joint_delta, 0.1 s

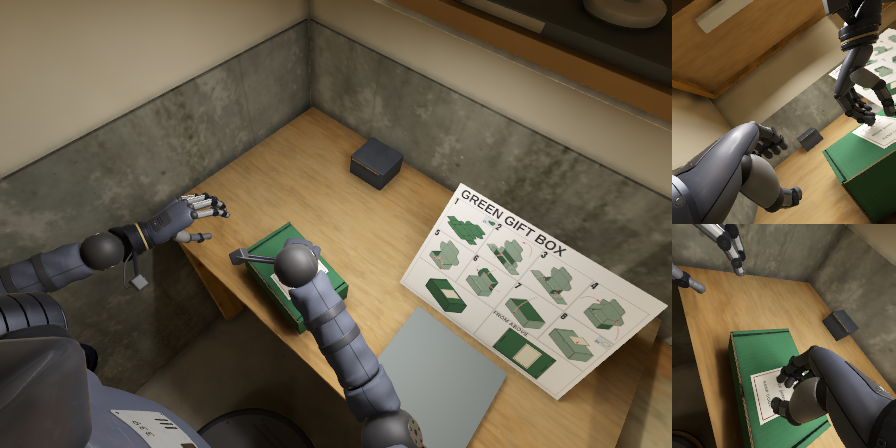R joints 46 -1 -62 96 28 -87 39, 448 152 967, -14 3 -99, 81 57 -10, 21, tips 15 29 125, 21 64 125, 4 65 126, -13 66 122, -28 67 109. L joints -54 49 28 131 12 -2 38, 410 347 1015, 67 -17 -72, -70 18 -69, 57, tips 15 -11 124, 21 -83 126, 4 -83 126, -12 -83 122, -27 -86 109. Torso joints 773. Base. Camera 210 -143 1714, 45 34 -83, 64 -77 3

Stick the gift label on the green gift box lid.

R519502522441522534457499t500500500i500501500m500500500r500499500l500500500 L502542510484520487517502t500501500i500499500m500499500r500499500l500500500 B500500500
